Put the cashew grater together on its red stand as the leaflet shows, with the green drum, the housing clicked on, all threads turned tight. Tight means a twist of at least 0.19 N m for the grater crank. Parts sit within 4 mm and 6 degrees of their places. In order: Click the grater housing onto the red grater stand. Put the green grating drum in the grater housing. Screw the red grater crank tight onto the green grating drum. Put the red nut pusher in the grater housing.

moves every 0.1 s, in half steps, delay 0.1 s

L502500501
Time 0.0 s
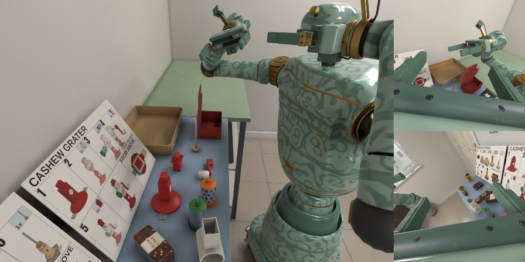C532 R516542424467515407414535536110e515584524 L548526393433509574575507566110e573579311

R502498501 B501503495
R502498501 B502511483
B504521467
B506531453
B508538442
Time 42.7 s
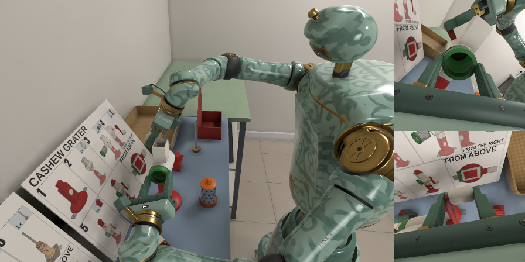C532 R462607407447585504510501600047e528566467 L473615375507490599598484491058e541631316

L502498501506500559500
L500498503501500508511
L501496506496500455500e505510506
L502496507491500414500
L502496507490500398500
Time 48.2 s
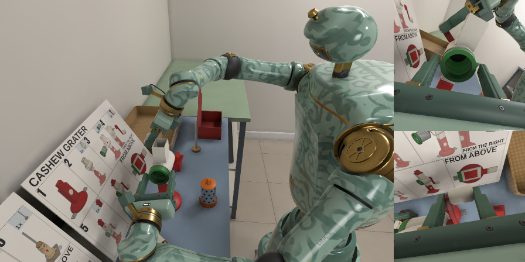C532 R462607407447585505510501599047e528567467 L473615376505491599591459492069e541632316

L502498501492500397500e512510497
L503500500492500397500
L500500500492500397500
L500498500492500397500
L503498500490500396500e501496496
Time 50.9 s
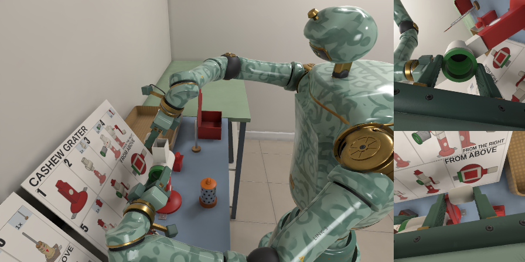C532 R461607407447585505510501600047e528567466 L473615376515508599418556508057e536625315

L503498500508500603500
L502498501510500602500e514514498
L500498500510500602500
L502498501508500603500
L502498501508500603500
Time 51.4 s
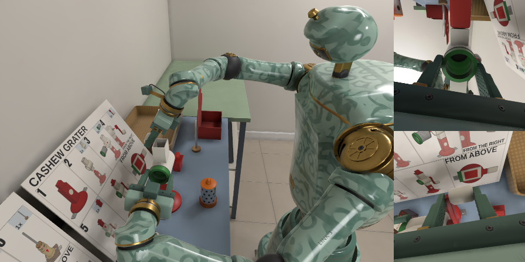C532 R462607406447585504510501600047e528566466 L473615376505509599408462508057e540628313

L502498501508502603500e512516504
L500498500508502603500
L502498501510500602500
R501498498 L503498500510500602500
L503498500510500602500
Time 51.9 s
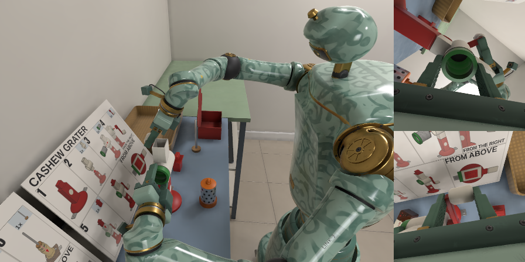C532 R462607406447585504510501600047e528567466 L473615376499502600482402502057e543632313

L502498501508502603500e500508513
L502498501508502603500
L502498501508500603500
L502498501511500603500
L502498501511500603500
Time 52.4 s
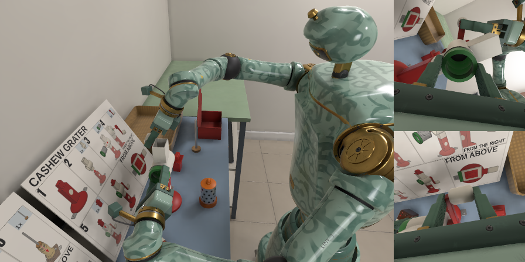C532 R462607406447585505510501599047e528566466 L473615376502493600572431493057e543633315

L502498501510500602500e487494510
L503498500508500603500
R500498500 L502498501509500596500
L502498501506502559500
L502498501502502511511
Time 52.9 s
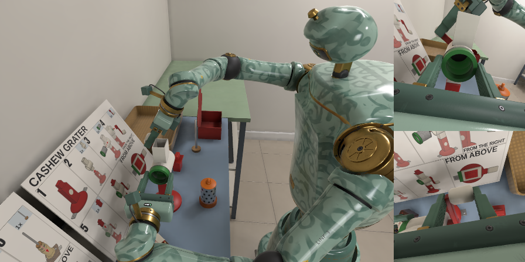C532 R461607406447585505510501599047e528566466 L473615376510490599599509491057e539630317

L503498500497500460500
L503498500493500418500e514514501
L503498500492500400500
L502500501492500397500
L500498500490500396500
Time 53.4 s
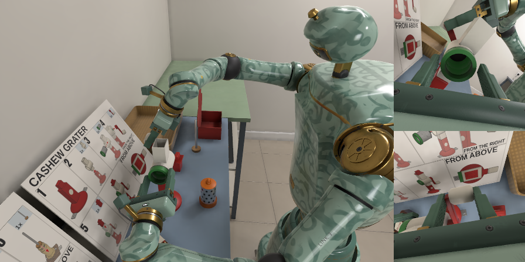C532 R461607406447585505510501599047e528567466 L473615377503492600581442492068e542633316

L500498500490500396500e508504496
L501500498492500397500
L502500501492500397500
L502500501490500396500
L503498500490500398500e496494495
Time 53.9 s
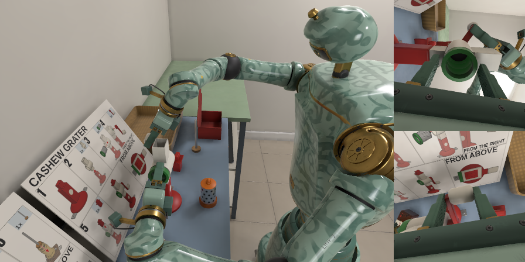C532 R461607406447585505510501599047e528567466 L473615377499500600495400500068e543632313

L501498498490500398500
L500498500492500397500
L500500500492500397500
L503498500490500396500e486486502
L503498500489500397500
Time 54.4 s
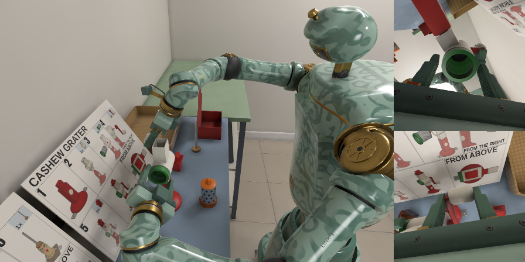C532 R461607406447585505510501599047e528566466 L473615376504508600414450508068e540629313

L502500501490500398500
L502500501490500398500
L502498501490500398500
L502498501492500397500e487492510
L503498500491500404486
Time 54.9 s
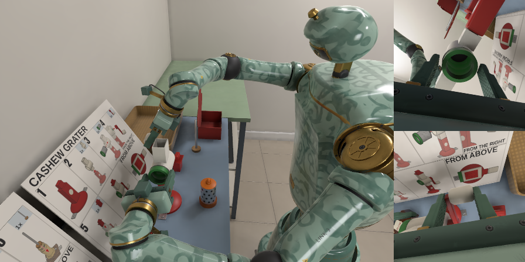C532 R461607406447585505510501599047e528567466 L473615376514509599411546508068e536625314

L503498500496500442500
L502498501499500482500
hold
L502498501499500502496
hold
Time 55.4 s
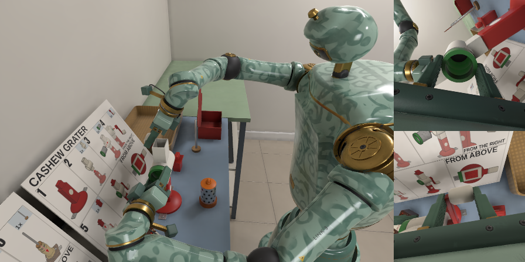C532 R461607406447585504510501600047e528567466 L473615376516508598426567507057e535624315

hold
L501500498504500545500
L501500498509500589500
L503498500510500602500e514514495
L502498501510500602500
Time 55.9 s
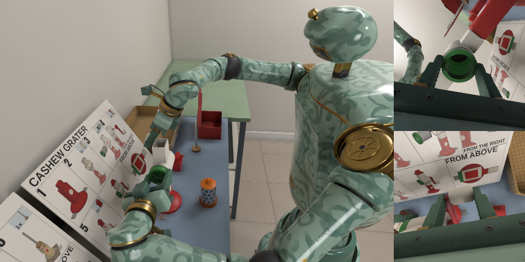C532 R462607406447585504510501599047e528567466 L473615376511510599402519509057e537626313

R500498500 L502498501510500602500
L500498500510500602500
L501498498508500603500
L502498501508500603500e514516505
L502498501510500602500
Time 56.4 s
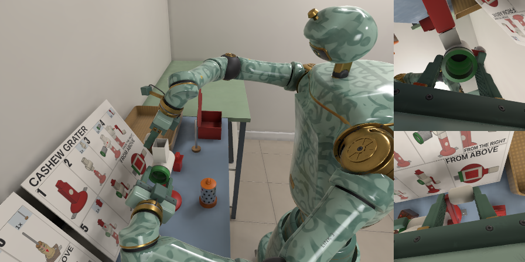C532 R461607406447585504510501600047e528567466 L473615376502507600431428506057e541630313

L502498501510502602500
L503498500508500603500
L503498500508500603500e506514509
L502498501510500602500
L500498500510500602500
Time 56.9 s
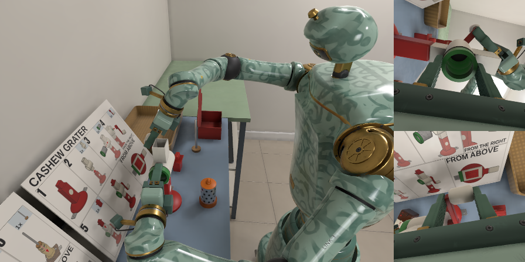C532 R461607406447585504510501600047e528567466 L473615376500498600521402498057e543633314

L501498498508500603500
R501498498 L503498500508500603500
L502498501510500602500e490496513
L502498501510500602500
L502498501510500604500
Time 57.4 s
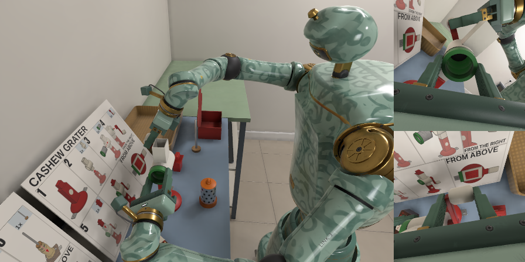C532 R461607406447585505510501600047e528566466 L473615376505491599593464492057e541632316

L502498501509502596500
L502498501506502559500
R500498500499500502500 L503498500503500512512
L504498501498500459500e508512503
L502498501492500417500
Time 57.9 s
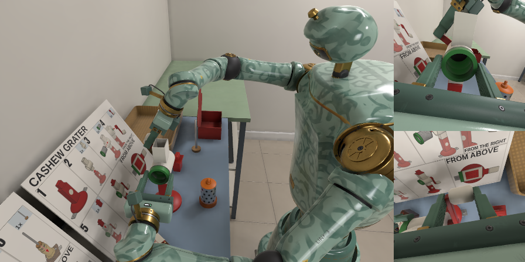C532 R461607406447584504510501599047e528567466 L473615376508490599600496491069e540631317

L500498500490500398500
L501498498492500397500
R503498500 L503498500492500397500e511510498
L502500501492500397500
L500500500492500397500
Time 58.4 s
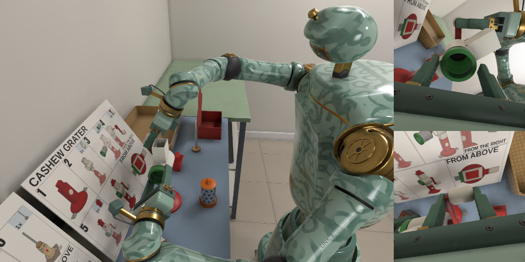C532 R461607406447584504510501599047e528567466 L473615377501495600552414495069e543633315

L500498500490500398500
L503498500492500397500
L503498500492500397500e497494498
L500500500489500397500
L502500501490500396500
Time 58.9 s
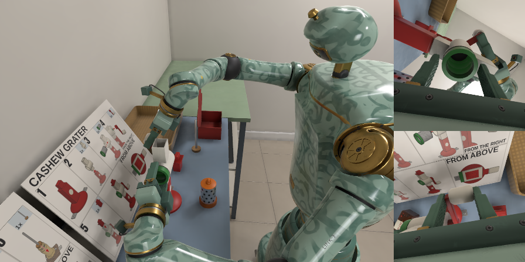C532 R461607406447584504510501599047e528567466 L473615376500504600457410504069e542631313

L502500501492500397500
L503498500490500398500
L503498500490500398500e485488504
L500498500492500397500
L502500501492500397500
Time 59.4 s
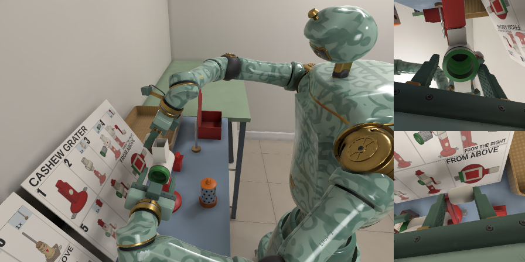C532 R461607406447584504510501599047e528567466 L473615376508509599401487509069e538627313

L502498501490500398500
L503498500489500397500
L503498500491500404485e487492510
L502500501496500442500
L502498501499500482500
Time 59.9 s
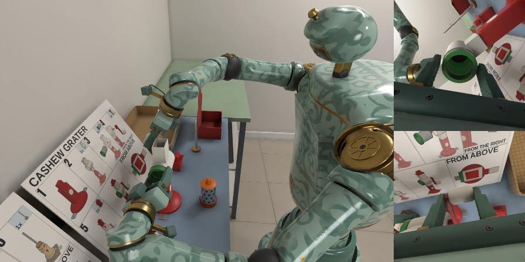C532 R461607406447584504510501599047e528567466 L473615376515507599425566507057e535625315

hold
hold
L502498501500500500496
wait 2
L502498501504500548500
L502498501509500596500
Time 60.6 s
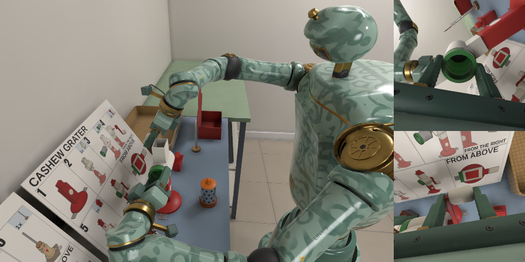C532 R461607406447585504510501599047e528567466 L473615376514508599417555507057e536625314

L502498501511500610500
L500498500510502612500e514516498
L500498500510500612500
R500498500500500500500 L502498501511500610500
L503498500511500610500
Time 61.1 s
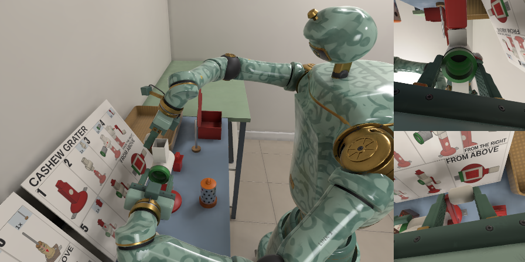C532 R461607406447585504510501600047e528567466 L472615377504509600412453508057e540629312

L503498500510502612500
L502498501510502612500e511516508
L502498501510500612500
L503498500511500610500
L503498500511502610500
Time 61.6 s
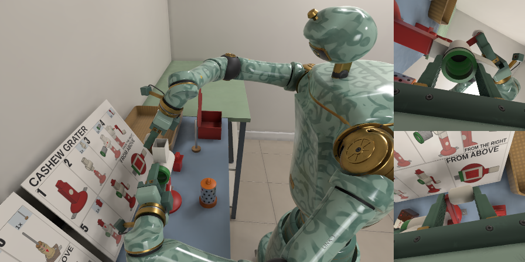C532 R461607406447585504509501600047e528567465 L472615377499500600500400500057e543633314

L503498500510502612500e499504512
L503498500510500612500
L503498500511500610500
R500498500 L501498498510502612500
L503498500510502612500e483490510
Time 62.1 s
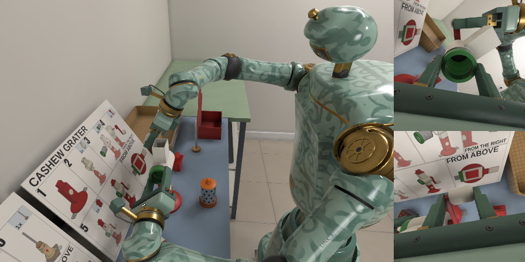C532 R461607406447584505510501600047e528566465 L472615376504492600587451493057e542632316

L503498500509502606500
R502500501500500500500 L500498500499500482500
R500500500
R501496498500500503500
hold
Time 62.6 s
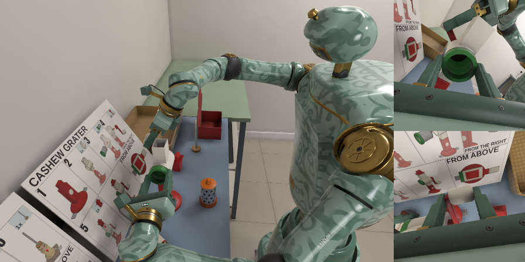C532 R461607406447584504510501600047e528567465 L472615376505491599593463492057e541632316

L502500501
L502500501499500502504
L502500501499500512500
L502500501501500523500
L503498500501500518500
hold
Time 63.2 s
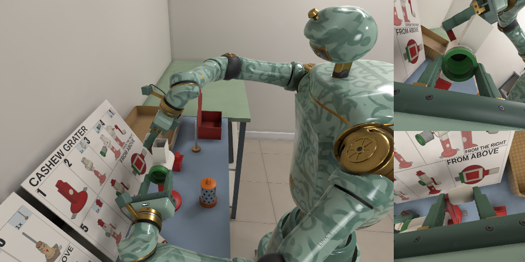C532 R461606406445584504510501600047e528566466 L472615376506491599596472492057e541631316

R503500500
L502498501
hold
hold
R503500500500500497513
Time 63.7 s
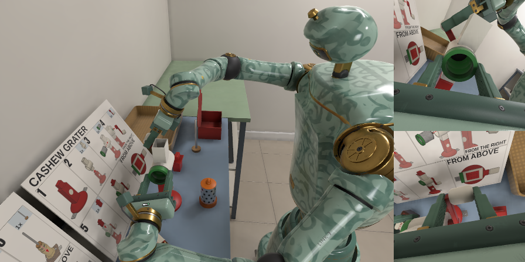C532 R461606406445584504510501600047e528567466 L472615376506492599596473492057e541631316

hold
hold
R500498500
R503494500
R517476500
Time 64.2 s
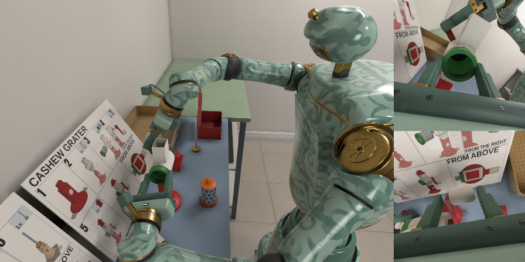C532 R461606405446584504510501600060e528566466 L472615377506491599596474492057e541631316

R531454505 L503498500501500496500
R537444525 L503496500498500469500
R536444549 L500496500496500438500
R530448574 L500498500496500415500
R523450589 L502498501493500402500e512508497
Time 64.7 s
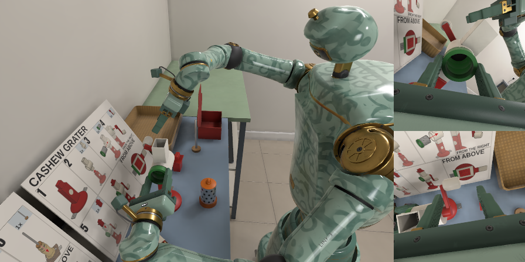C532 R470593415446584504510502600060e531557478 L472615376503492600577436493057e542632315

R517442587 L502498501492500400500
R515432581 L502500501492498400500
R514422572 L501500498492498397500
R514420565 L501500498492500397500
R510430554 L503500500492500400500e495492496
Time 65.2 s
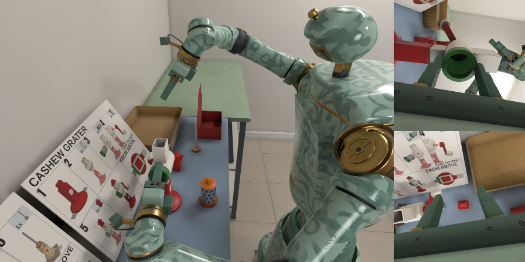C532 R474574436446584504509502600060e540548495 L473615376499501600489401501057e543631312

R507448540 L502500501491500401500
R505470524 L503500500491500411500
L503502500493500428500
L503502500495500459500
L501500498498500486519
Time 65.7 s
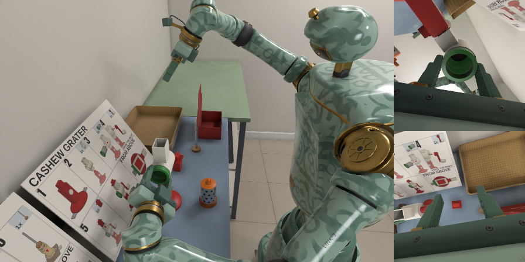C532 R475567442446584504510501600060e543544497 L473615376502507600427432506057e542629311

hold
hold
hold
L502498497497502500500
L507492473495502504500
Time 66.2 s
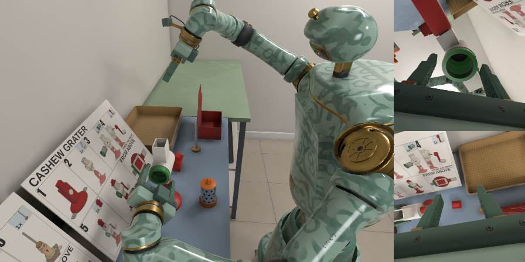C532 R475567442446584504510501600060e543544497 L473615376502508600426433507076e541629311

L516480452488502509478
L536460465473508523500e503468455
L554442488459512535500
L561436505453512537500
L562438511453514537500
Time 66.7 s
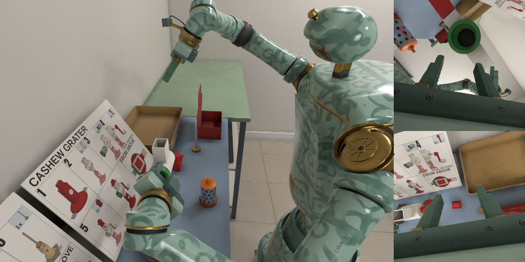C532 R475567442446584504510501600060e543544497 L483603370504536593444423532054e542618299

L554450518453514537500
L544464528453514537500
L532482544453514537500
L523500557453512537500
L513518570454512538500
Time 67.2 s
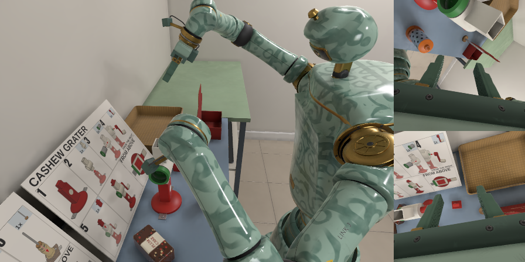C532 R475567442446584504510501600060e543544497 L494596379494574567478433571054e533600298

L503532580454514538500
L496544586455512537500e444466576
L492554591459512535500
L488558593462512531500
L484560593463510530500e459462599
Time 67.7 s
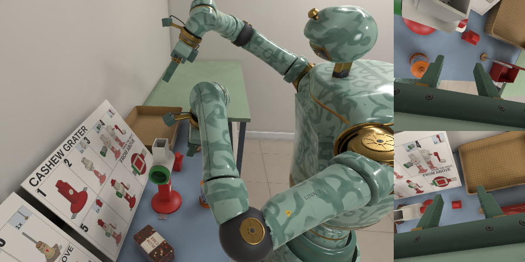C532 R475567442446584504510501600060e543544497 L492609403472590534506466594054e518590319

L484562593466510529500e466444599
L483562590467510528500e476434604
L485554578472508524500e487440602
L490542564479506519500e497456588
L495524536487504510500e501478556
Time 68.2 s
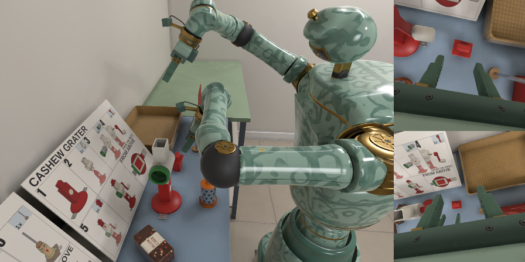C532 R475567442446584504510501600060e543544497 L488624425452587510518498598054e513575347

Le501494518
hold
L502500501
L499504502
L487522500e500502497
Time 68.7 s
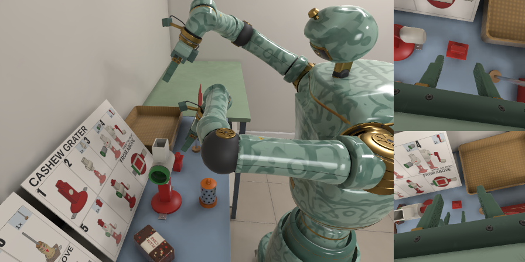C532 R475567442446584504510501600060e543544497 L487626426451587509518500598054e513575349

L473542500501498498500e499510502
L470548500
L475544504
L482536504502500501500e501516506
L486526502e501502506
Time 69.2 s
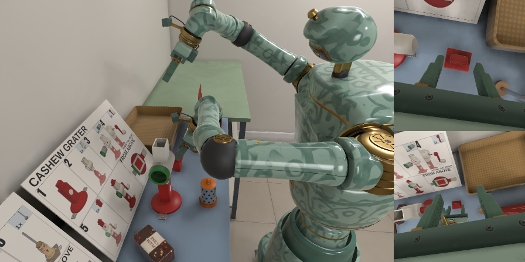C532 R475567442446584504510501600060e543544497 L480638427451587509517500598054e513579351

L493512500e500498503
Le500498500
L502500501
L502500501500500500460
L503498500500500500460
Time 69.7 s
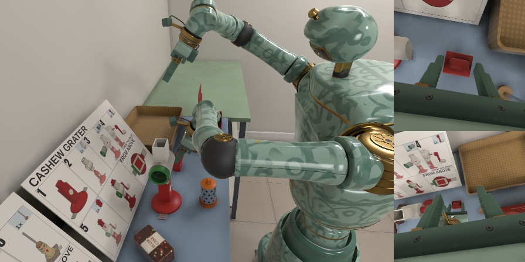C532 R475567442446584504510501600060e543544497 L479639427451587509517499598048e513579351

L501498498500500500460
L500498500500500500490
L500494500500500500490
L503468500500500500490
L503442500
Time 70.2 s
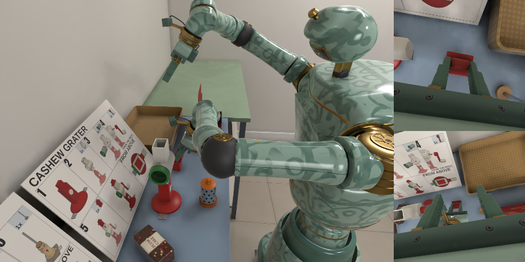C532 R475567442446584504510501600060e543544497 L479637427451587509517499598031e513577351

L500432500
L500438500
L500462500
L501486498
hold
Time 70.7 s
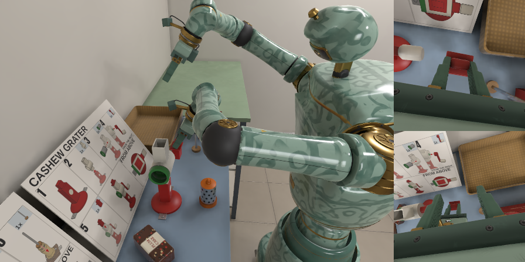C532 R475567442446584504510501600060e543544497 L479624427451587509517499598031e514570350

L500500500
L500494497
L502466484
L503436470499498502500
L503412460499496502500
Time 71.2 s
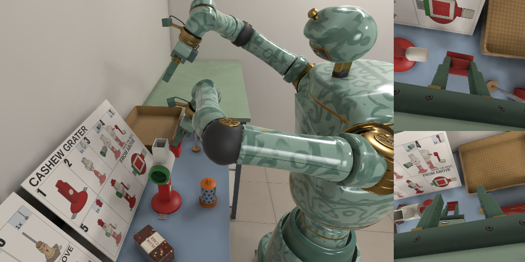C532 R475567442446584504510501600060e543544497 L479617424450586509517499599031e515565347

L501398451
L502394444498496499500
L504396438498494499500
L504400434497494500500
L503406428497494500500
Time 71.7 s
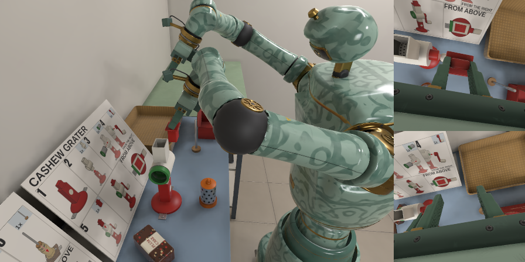C532 R475567442446584504510501600060e543544497 L479589408450586507513500599031e520549333

L503424435497494500500
L502446447
L501470468500498500500
L503490490500498500500
hold
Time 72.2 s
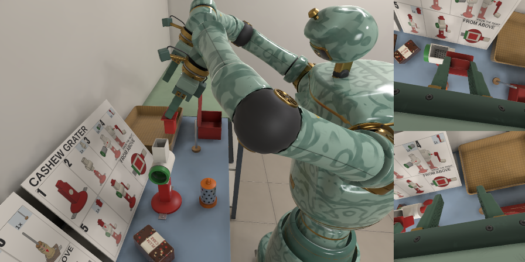C532 R475567442446584504510501600060e543544497 L480577396450586505510500600031e525543325

hold
L488498479
L475498459
L473502453498498499500
L477506458
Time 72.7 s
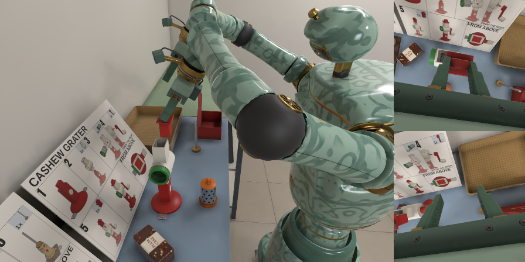C532 R475567442446584504510501600060e543544497 L476577390450587504509501600031e526544321

L485512474
L494516488
L498518496
L501516498
L503510500
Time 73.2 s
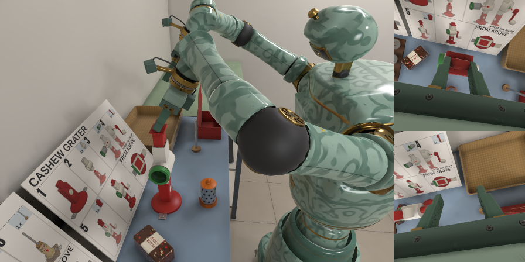C532 R475567442446584504510501600060e543544497 L473582386450587503509502600031e526547317

hold
L502498501
hold
L502500501
L503512500
L503526500
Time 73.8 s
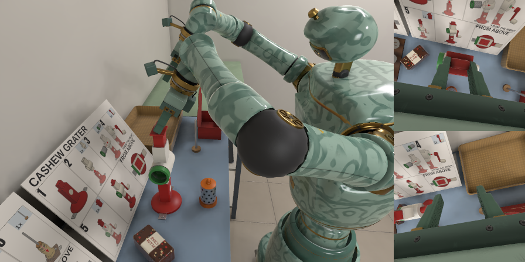C532 R475567442446584504510501600060e543544497 L473583386450587503509502600031e526548317

L501532498
L503530500
L502518501
hold
hold
